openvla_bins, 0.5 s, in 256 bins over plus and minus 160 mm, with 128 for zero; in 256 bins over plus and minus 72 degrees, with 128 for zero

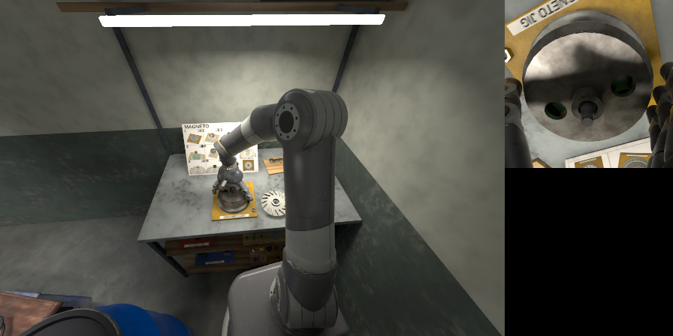R -97 119 840, 0 71 70, -93 -26 26, 152, tips 0 -93 176, 30 91 178, 0 91 178, -30 90 178. Camera 753, 0 -71 -70

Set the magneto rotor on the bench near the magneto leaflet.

128 132 132 128 128 128 255 128 133 128 128 124 128 128 124 128 128 124 128
